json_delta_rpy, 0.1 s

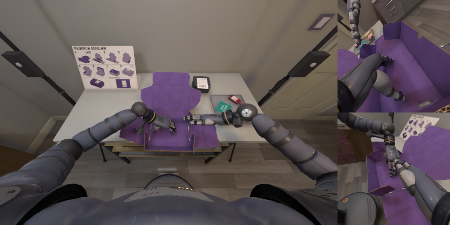R 364 -151 403, -38 37 -85, 62 78 6, 30, tips 55 104 74, 27 143 97, 5 153 102, -18 145 97, -40 123 85. L 413 27 310, -4 -4 -100, 4 100 -4, 96, tips 15 13 122, 21 -106 124, 4 -106 125, -12 -107 122, -28 -104 102. Base. Head 0 54. Camera 120 0 920, 58 0 -81, 0 -100 0

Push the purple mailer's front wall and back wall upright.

{"right": {"position": {"x": 7.4, "y": 3.9, "z": -2.3}, "rotation": {"roll": 3.5, "pitch": 0.8, "yaw": 2.2}}, "left": {"grip": 0.92}}
